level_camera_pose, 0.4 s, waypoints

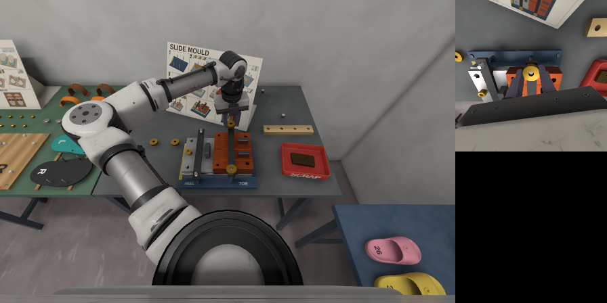R 13 497 490, 0 100 1, 98 0 21, 31. Base. Head 0 54. Camera 606, 0 81 58, 100 0 0
R503624372500600501598500521031 B500500500 E500500

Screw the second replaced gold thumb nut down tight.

R503625372499600501582501443043 E499500
